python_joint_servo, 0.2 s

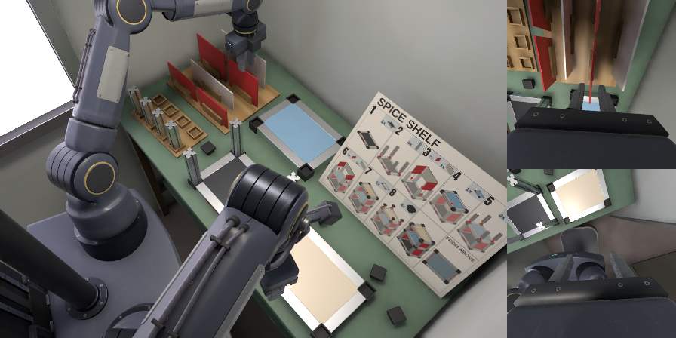R joints -64 -6 -31 103 -20 93 35, 302 -171 1146, 0 0 -100, 0 -100 0, 70. L joints 32 41 17 61 -31 74 97, 543 465 937, 0 0 -100, 94 33 0, 26. Torso joints 496. Base. Camera 211 -342 1746, 22 49 -85, 92 -40 0
right.servo_j([-1.121, -0.108, -0.542, 1.803, -0.345, 1.632, 0.602])
right.gripper.move(0.070)
left.servo_j([0.557, 0.717, 0.293, 1.065, -0.547, 1.294, 1.694])
left.gripper.move(0.026)
torso.move(0.496)
base.move(0.000, 0.000, 0.000)

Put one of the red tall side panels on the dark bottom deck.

left.servo_j([0.563, 0.732, 0.286, 1.082, -0.550, 1.262, 1.698])
